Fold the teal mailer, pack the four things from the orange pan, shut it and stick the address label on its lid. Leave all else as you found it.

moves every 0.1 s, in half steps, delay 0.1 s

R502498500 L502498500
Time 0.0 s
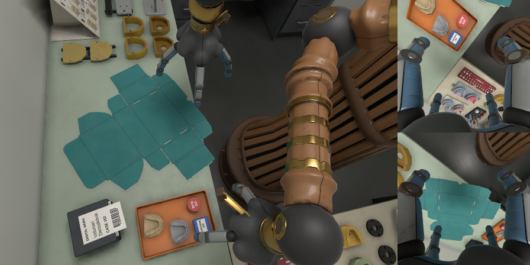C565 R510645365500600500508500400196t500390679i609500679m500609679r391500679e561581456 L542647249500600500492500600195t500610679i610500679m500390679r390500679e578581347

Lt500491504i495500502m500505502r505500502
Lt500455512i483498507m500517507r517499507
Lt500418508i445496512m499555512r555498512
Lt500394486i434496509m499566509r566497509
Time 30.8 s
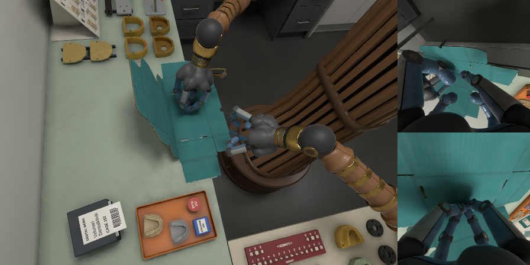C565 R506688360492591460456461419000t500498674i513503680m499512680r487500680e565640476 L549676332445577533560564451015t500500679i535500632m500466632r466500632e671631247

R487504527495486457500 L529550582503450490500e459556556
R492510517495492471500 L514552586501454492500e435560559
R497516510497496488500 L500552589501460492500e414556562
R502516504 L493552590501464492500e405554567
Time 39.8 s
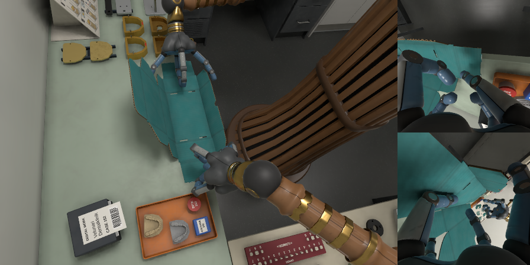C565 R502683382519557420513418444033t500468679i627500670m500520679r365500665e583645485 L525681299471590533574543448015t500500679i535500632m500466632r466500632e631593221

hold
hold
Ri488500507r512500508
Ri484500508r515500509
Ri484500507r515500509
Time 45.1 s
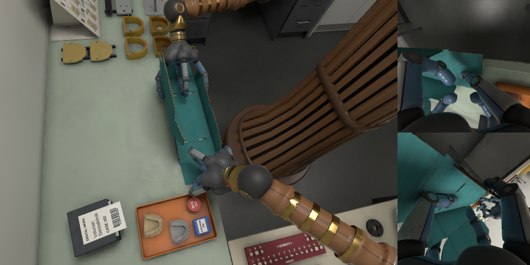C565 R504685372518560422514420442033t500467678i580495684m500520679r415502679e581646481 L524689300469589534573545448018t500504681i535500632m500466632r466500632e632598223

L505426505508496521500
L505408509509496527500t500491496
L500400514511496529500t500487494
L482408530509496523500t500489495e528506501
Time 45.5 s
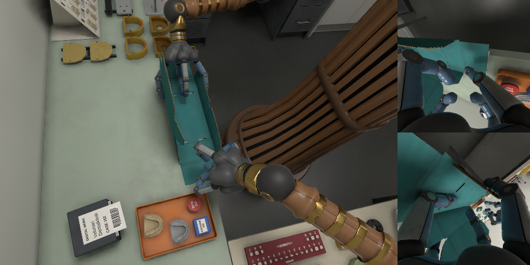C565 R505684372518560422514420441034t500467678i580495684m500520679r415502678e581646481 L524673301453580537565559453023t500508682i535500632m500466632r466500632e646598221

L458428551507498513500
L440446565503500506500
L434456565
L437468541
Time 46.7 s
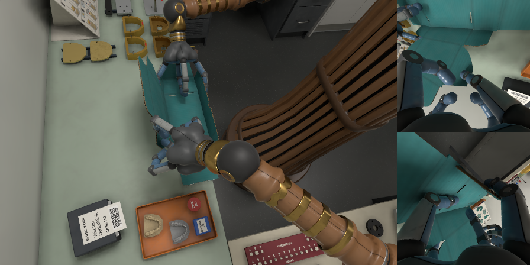C565 R504685373518559422514420442029t500472680i580497684m500520679r409500679e582647481 L489656309447574540560567456016t500501679i535500632m500466632r466500632e615596227

Rt500491500 L517496496
L546494489
L568494486t500499500
Rt500496499r507506500 L579494483t500499500e571498480
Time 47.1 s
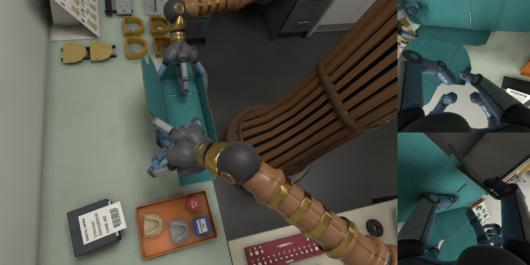C565 R504685372518559421514419443031t500469679i579495684m500520679r414496679e582647481 L496655307446574539560567457015t500500678i535500632m500466632r466500632e624597224

Rt500495500i496500500r506510500 L581494483e575494481
Rt500492501i494499500r504511500 L584500486502498496500t500501500e576496485
Rt500488503i493499500r502509500 L588510488509494491500e580502489
Rt500485504r501503501 L589522495518490486500
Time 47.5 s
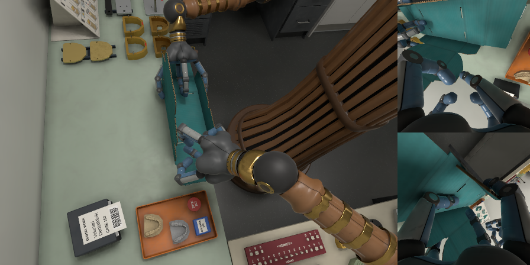C565 R504685372518559422515420442030t500470677i578494684m500520679r417505679e581646481 L512655303446574540562567459014t500499678i535500632m500466632r466500632e642597221

Rt500484504r500496501 L591536501529486479500
L586542504531486476500
Rt500501500r500491499 L578540505529486477500
Rt500502500r500489499 L562532505524488483500
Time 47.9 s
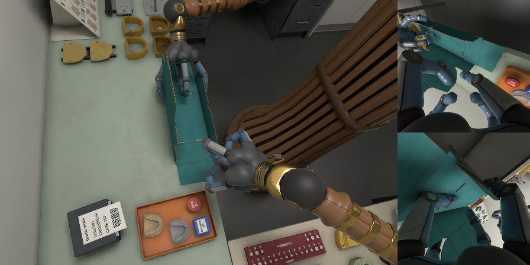C565 R505684372519559422515419443034t500467679i577494684m500520679r415504679e581646481 L531662303451572549574564479015t500500678i535500632m500466632r466500632e661602224

Rt500503500r500489498 L542520505516494488500
Rt500499501r502493499 L522510503509498493500
Rt500495502r503500500
Rt500490503r505508502 L502500502500500498500
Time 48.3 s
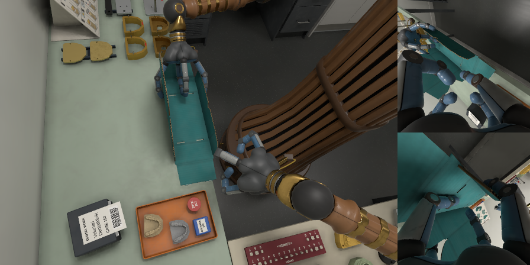C565 R504685373518559422515420442029t500472678i577496684m500520679r414492677e581646481 L539666304454570554579560490015t500500678i535500632m500466632r466500632e667604225

L502498502
hold
R506504503
R508500503e506502501
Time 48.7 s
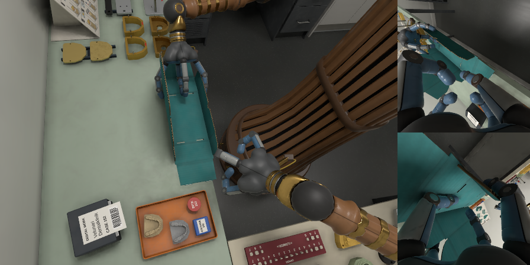C565 R504685373518559422514419442031t500469679i577495684m500520679r415498679e581647481 L539666303454571554580560490015t500500678i535500632m500466632r466500632e667603225

R511500505
R517500506
R517504506
R514508504
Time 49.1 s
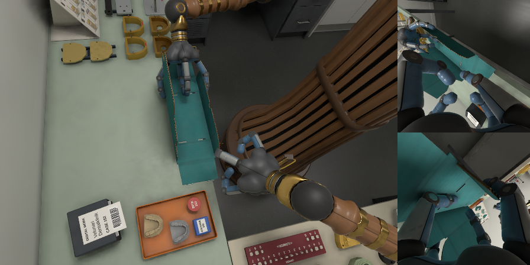C565 R507684373518558421514419443033t500467680i577493684m500520679r415499679e584647482 L539666304454571554580559490015t500500678i535500632m500466632r466500632e667603225

R508512503
hold
R504510502
Rt500498499r501501499
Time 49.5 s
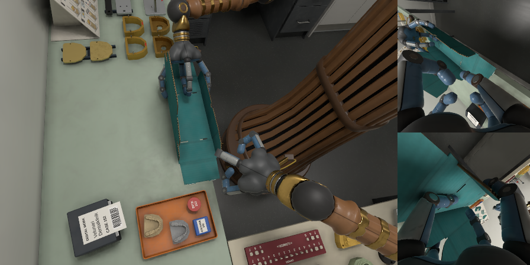C565 R507685373518559421515419443032t500469679i577494684m500520679r415500679e584647482 L539666303454571554580559490015t500500678i535500632m500466632r466500632e667603225

hold
Rt500496499 L504508502
Rt500492501r503501501 L508524503500502500500
Rt500489502r504501501 L513546506500504500500e501510506
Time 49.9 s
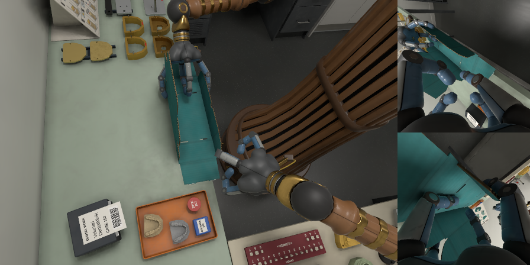C565 R508685373519560422515420442030t500471677i576494684m500520679r414500678e584647482 L540669304455570554580559490015t500500678i535500632m500466632r466500632e667604226

Rt500486504r505501502 L519568508500506500500
L515566528
L500542564498502500500
L478518570498506502500
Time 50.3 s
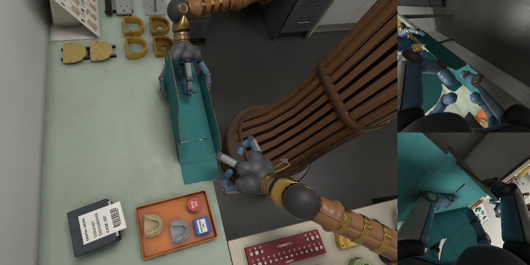C565 R508684373519560422515420442034t500467679i576493684m500520679r415500680e584647482 L541682313457570556579560486015t500500678i535500632m500466632r466500632e666611229

L455502541498514504500
L440496517495522507500
L432492512495532511500t500499500
L435490524496538514500
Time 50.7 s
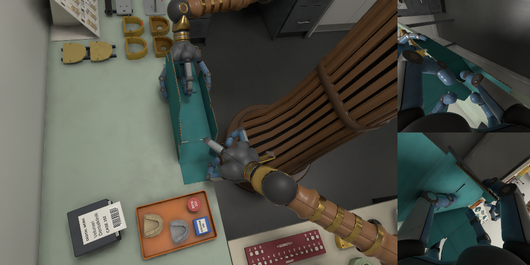C565 R508684373518560422515420442034t500467679i575493684m500520679r415500680e584647482 L530682317463570561572563472016t500501679i535500632m500466632r466500632e648611228

L442490544498538516500
Rt500502500r500500498 L459492554496538518500
Rt500502501 L479492558492542519500t500498499
Rt500502501 L494494552490544519500
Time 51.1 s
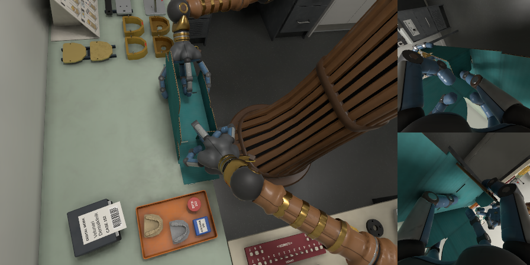C565 R507685373518560422515420442031t500470679i575495684m500520679r414500678e584647482 L521680327475568569551570450015t500500679i535500632m500466632r466500632e629611231

Rt500499502r501499499 L503494541486544518500e441484505
Rt500495501r503498500 L508494531483544520500e443476501
Rt500492501r505498502 L513496526483544520500e447476502
L514496522485544520500e453478504
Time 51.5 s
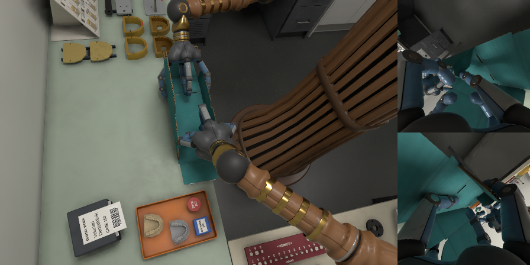C565 R508685373518559422515420442031t500469679i576494684m500520679r414499678e584648482 L523680335489574566515567428014t500499678i535500632m500466632r466500632e617607232

Rt500497500r503501502 L518496520485544520500e455478505
Rt500496499r504503501 L518496518488540517500e461478503
Rt500495499r505504501 L516496516490532513500
Rt500492501r506504501 L507488505493520507500
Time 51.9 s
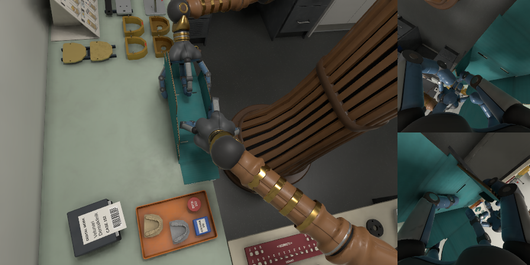C565 R508685373518559422515420442029t500471677i576493684m500520679r414500679e584647482 L526679338497578562488562422014t500499679i535500632m500466632r466500632e610602232

Rt500488503r507504500 L499476494498508502500t500501500
Rt500485505r507503500 L489466476500502502500
L481460457502500504500
L475470437503500508500
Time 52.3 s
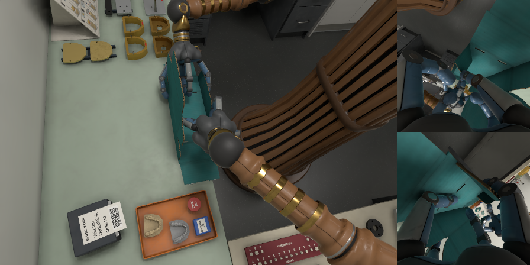C565 R508685373519560422515420442033t500468679i576493684m500520679r416502679e584647482 L524673333497579562484560422015t500500679i535500632m500466632r466500632e610599230

L472492416505502513500e538500484
Rt500501500r501496499 L471508404504502517500r499500500e544508487
Rr503495499 L469512402504502519500e543516493
Rr507493500 L467514405504502519500e534522500
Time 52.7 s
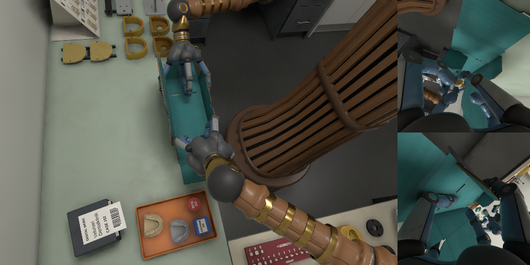C565 R508685373519560422514420442031t500470678i576494684m500520679r411500678e584647482 L517673312489576564475560424015t500500679i535500632m500466632r466500632e620600227

Rt500498501r512494501 L460518411504502519500e521524507
Rt500495502r513497502 L446526433504500519500e498532518
Rt500492502r512501502 L427540467504500519500e468538532
L429540508502502516500e453536539
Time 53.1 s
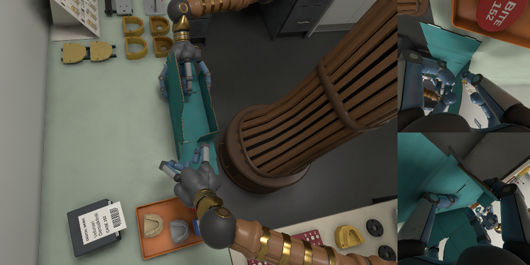C565 R508685373518559422515420442032t500469679i576494684m500520679r419497679e584648482 L503680298478570568464559428015t500500679i535500632m500466632r465500632e620607231

L448528544501500510500e456526533
L471516557499498506500e467516522
L486506547
L494500530
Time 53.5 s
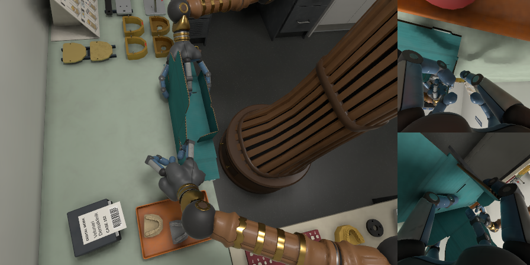C565 R507685373518559422514420442032t500469679i576494684m500520679r419497680e585648482 L496683307476569568462558428015t500500679i535500632m500466632r465500632e613611236

hold
hold
hold
L519498506500492496500
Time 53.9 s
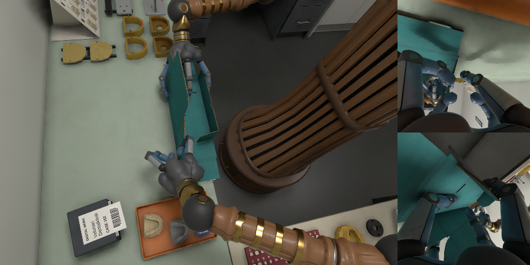C565 R507685373518559421514419442032t500469679i576494684m500520679r419497680e585648482 L497683308475569568463558428015t500500679i535500632m501466632r465500632e613611236

L537496510503484492500m499500501
Rt500498500r494504499 L548492518508470485500
Rr491507498 L550492524511458477500e554498482
Rt500496500r489508497 L546492534513456475500t500499500e548496484
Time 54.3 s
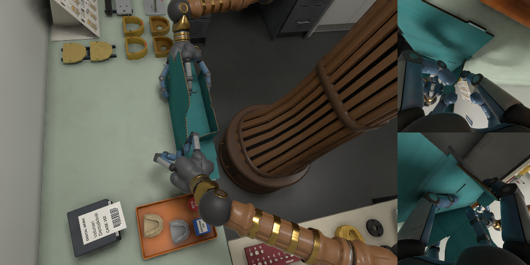C565 R508685373518560422515420442031t500470678i576494684m500520679r415501679e584647482 L505682311468569565485564425016t500501679i535500632m500466633r465500632e624612233

Rt500494500r497501499 L539494543515456476500e537502490
Rt500492501r503497500 L526494551517454476500m500500499e526510499
Rt500490502r505496501 L513494556519454478500t500498499
L501496557520456480500t500498499
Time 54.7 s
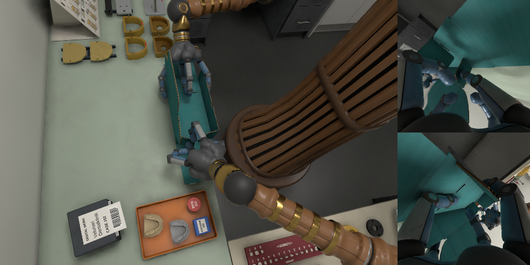C565 R508685373519560422515420442032t500468678i576493684m500520679r413501678e584647482 L511681321458567561523573435016t500501679i535500632m500466632r465500632e632614232

L489496555522456483500t500498499
Rt500500501r504499501 L474500549525456493500t500498499
Rr506498502 L461504540526458505500
Rt500500502r509497502 L463506526518468516500
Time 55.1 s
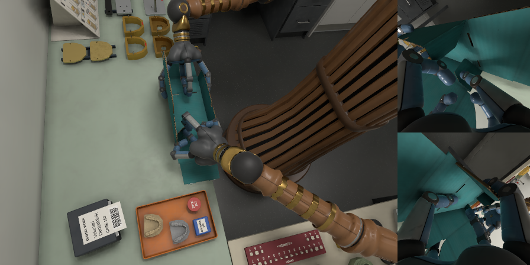C565 R508685373518560422515420442031t500469679i576494684m500520679r412501679e584647482 L505681330443559557544581461014t500500679i535500632m500466632r465500632e638629243

Rt500498502r511496502 L473506511510478521500
Rt500496502r513495501 L494492499504488515500
Rt500493501r514495500 L513474493
L528460487
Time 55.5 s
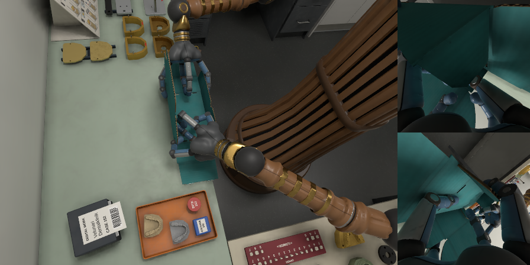C565 R508685373518559421514419443031t500469679i576494684m500520679r417499679e585648482 L503678331432550553540587469014t500499679i535500632m500466632r465500632e645637251

L541452479498496498500
L557464464495486491500
Rt500499500r496502499 L570480452494478483500t500501500
Rt500498500r494503499 L575490442494474479500e574494503
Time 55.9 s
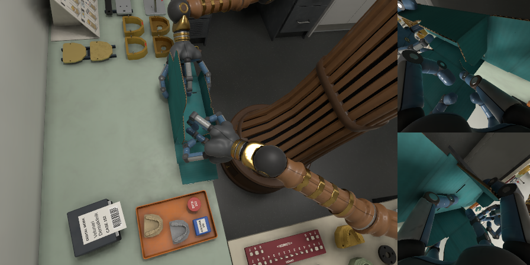C565 R508685373518559422514420442032t500469679i576494684m500520679r417499679e584648482 L514671323430555545548583472014t500499678i535500632m500466632r465500632e660637252

Rt500497500r493504499 L578496441492472479500e560466473
Rt500494500 L578504441492470479500e548448453
Rt500492501r501501500 L577514445492470479500e542444453
Rt500489502r507499500 L571538458492470483500e536458468
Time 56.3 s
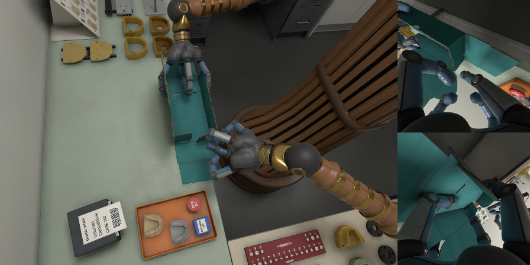C565 R508685373518560422515420442031t500470678i575493684m500520679r410502678e584647482 L531672310431567526565574481015t500500678i535500632m500466632r465500632e673628245

L566562474493468487500e530474485
L558576483493468489500e521488494
Rt500500501r507498502 L550580488493472491500e506494497
Rt500501502r509498503 L527580493495482493500e483496490
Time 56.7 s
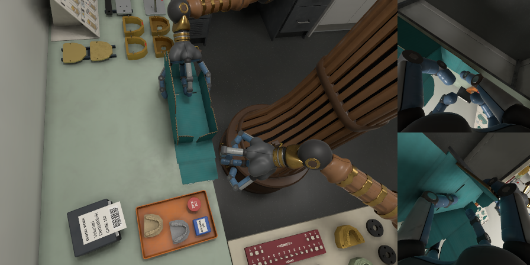C565 R508685373518560422515420442033t500468678i575493684m500520679r413501678e584647482 L544688304432573507573568494015t500500678i535500632m500466632r465500632e678624243

Rr509497503 L501570494497490496500e458492479
Rt500498502r510496502 L475544491e430482465
Rt500495501r511495500 L455516489e425482467
Rt500493501r508495500 L459502493e446492483
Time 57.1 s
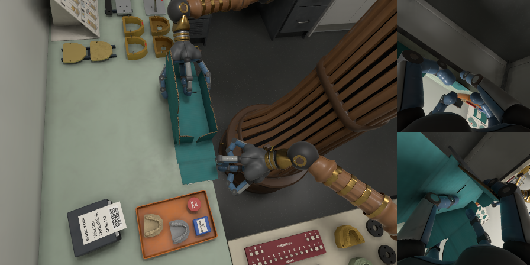C565 R507685374518559421514419443031t500470679i576495684m500520679r415500680e584647482 L539698302433574503574567496015t500500678i535500632m500466632r465500632e666622238

L474498497e470500494
L488496499e488502499
Le496500500
hold
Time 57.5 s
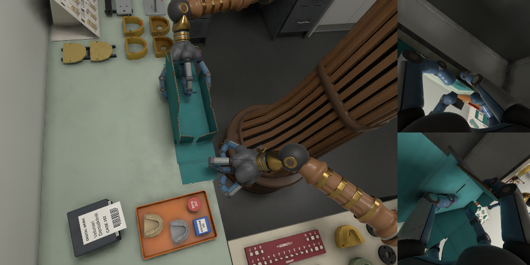C565 R508685373518559421514419443032t500469679i576494684m500520679r415499680e584647482 L535698301433575504574567496015t500500678i535500632m500466632r465500632e662621237

L502500502
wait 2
Rt500498499r495500500
Rt500497499r493500500
Rt500495500r492500500
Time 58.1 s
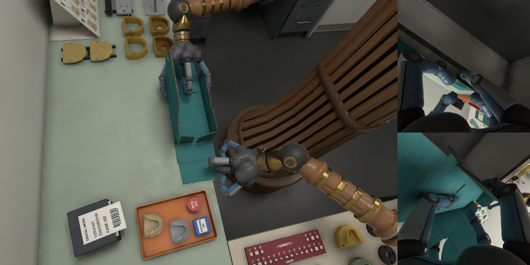C565 R508685373518559422514420442030t500470678i576494684m500520679r413499680e584647482 L535698301433574503574567496015t500500678i535500632m500466632r465500632e662622237

Rt500492501
Rt500488503r502500500
Rt500486504r507501500
hold
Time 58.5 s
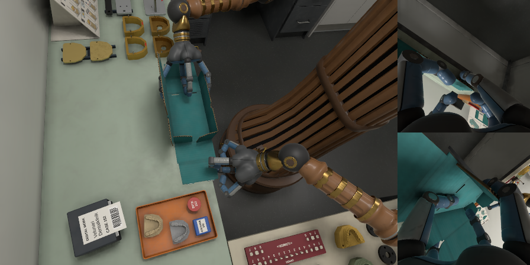C565 R508685373519560422515420442032t500468678i575493684m500520679r408498680e584647482 L535698301433574503574567496015t500500678i535500632m500466632r465500632e662622237

Rt500500501r505501500
Rr508501500
Rt500500501r511501501
Rt500497501r512500501
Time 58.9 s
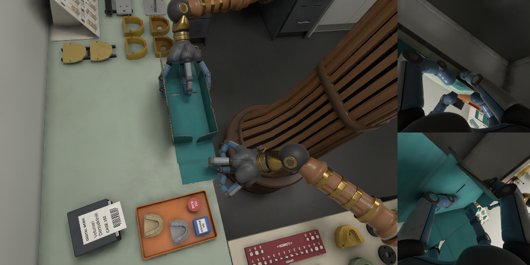C565 R508685373519560422514420442031t500470679i575494684m500520679r412500679e584647482 L535698301433575504574567496015t500500678i535500632m500466632r465500632e662622237

Rt500495501r510499501
Rt500493500r507497501
Rt500491500r498498501
Rt500489501r496500501
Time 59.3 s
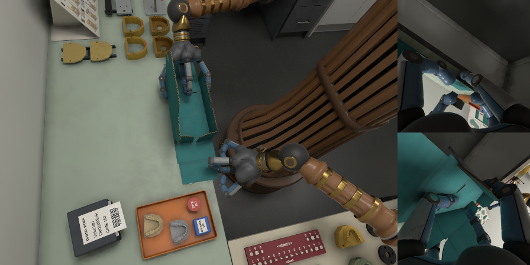C565 R508685373518560422514420442031t500469678i576494684m500520679r414499680e584647482 L535698301433574503574567496015t500500678i535500632m500466632r465500632e662622237

Rt500488502r493502500
Rt500489503r490504499
Rt500490503r489505498
Rt500491504r491504498
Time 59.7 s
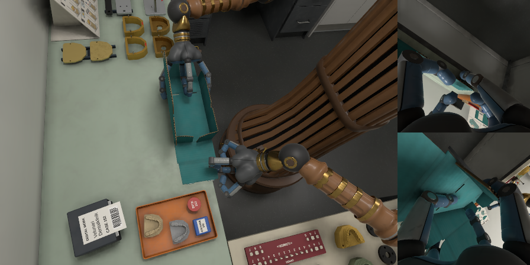C565 R508684373519560422515420442034t500467678i575493684m500520679r403501680e584647482 L535698301433574504574567496015t500500678i535500632m500466632r465500632e662622237

hold
hold
Rt500499500r512495502
Rt500500499r516491503
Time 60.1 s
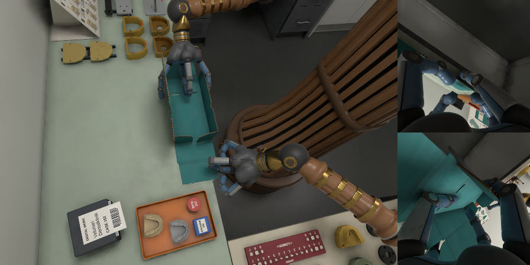C565 R508685373519559422514420442032t500468679i576494684m500520679r401502679e584647482 L535698301433574504574567496015t500500678i535500632m500466632r465500632e662622237

Rr513494502
Rt500497500r506499500
Rt500493502r502504499
Rt500490503r499506499
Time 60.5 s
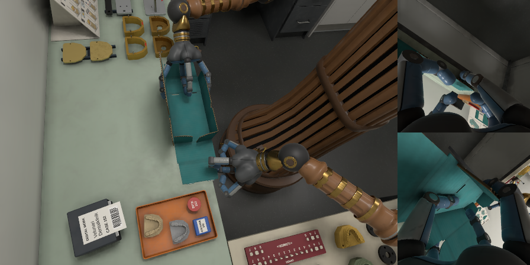C565 R508685373518560422514420442030t500471677i576495684m500520679r410497680e584647482 L535698301433574504574567496015t500500678i535500632m500466632r465500632e662622237

hold
Rt500498500r497501500 L502496500
Rt500498501r496498501 L502480500500504500500
Rt500497501r497497501 L500462502500508500500
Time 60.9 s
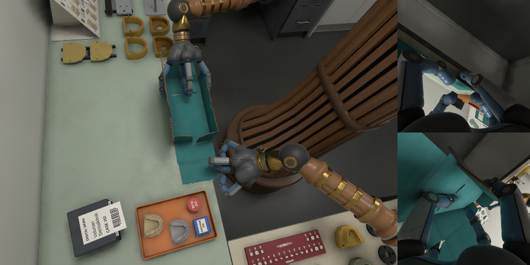C565 R508685373518560422514420442031t500469678i576494684m500520679r407501680e584647482 L535697301433575504574567496015t500500678i535500632m500466632r465500632e662620236

Rt500495502 L500446504500514500500
Rt500493502r502499501 L499438506500518500500
Rt500492501r504501500 L497436512500518500500
L494436519500518500500t500499500
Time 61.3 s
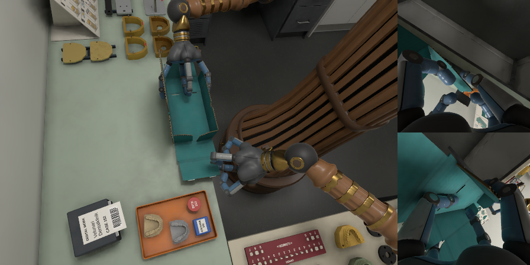C565 R508685373519559422514419442032t500469679i576494684m500520679r406498681e584647482 L535684303434575512573567487016t500501679i535500632m500466632r465500632e657609227

L489440529500520500500e450442466
Rt500498500r499504499 L482446532502516498500e441448471
Rt500497501r498505499 L478456532511504491500t500497499e438460481
Rt500495502r497506499 L479466528520490480500t500497498
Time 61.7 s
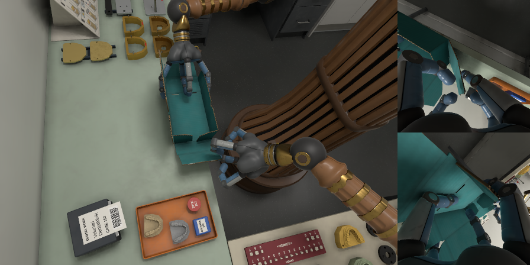C565 R508685373518560422514420442030t500470678i576494684m500520679r407501680e584647482 L531672309438576521574565482016t500501680i535500632m500466632r465500632e646598221

Rt500492503r498505500 L479476522527480473500t500499499
Rt500490503 L482484516532474472500t500499499
Rt500489502r501501501 L484488512532472470500t500498499
L484488514532474470500e461492503
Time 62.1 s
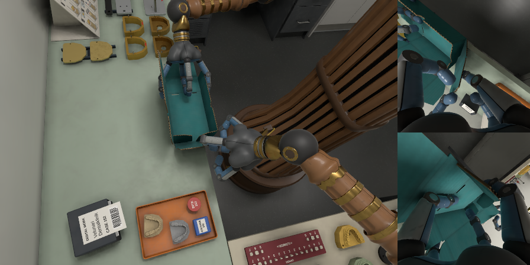C565 R508685373519560422514420442032t500469679i576495684m500520679r405503680e584647482 L528669312449582527586551506016t500501679i535500632m500466632r465500632e637596221

L482490516532474470500
L480492514532472468500
L482494514532472468500
L482492516532472470500
